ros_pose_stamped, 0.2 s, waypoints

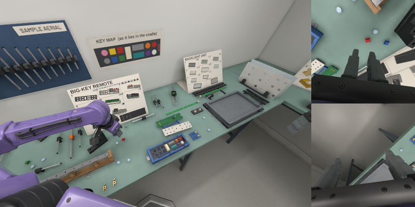R 461 -450 1165, 0 0 -100, 0 100 0, 94. L 377 286 990, 18 -6 -98, 26 97 -1, 22. Base. Head 14 46. Camera 128 20 1521, 68 17 -72, 25 -97 0
right_pose: {position: {x: 0.4609, y: -0.4499, z: 1.1647}, orientation: {x: 0.002, y: -1.000, z: -0.002, w: 0.002}}
right_gripper: {position: 0.0940}
left_pose: {position: {x: 0.3767, y: 0.2863, z: 0.9895}, orientation: {x: 0.131, y: 0.987, z: -0.017, w: 0.094}}
left_gripper: {position: 0.0219}
base: {forward: 0.0000, left: 0.0000, turn_left: 0.000}
head: {pan: 0.248, tilt: 0.798}

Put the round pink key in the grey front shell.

right_pose: {position: {x: 0.4611, y: -0.4503, z: 1.1645}, orientation: {x: 0.002, y: -1.000, z: -0.001, w: 0.002}}
left_pose: {position: {x: 0.3637, y: 0.4212, z: 1.0018}, orientation: {x: -0.018, y: 0.991, z: 0.003, w: 0.131}}
base: {forward: -0.0006, left: 0.0000, turn_left: 0.000}
head: {pan: 0.234, tilt: 0.799}
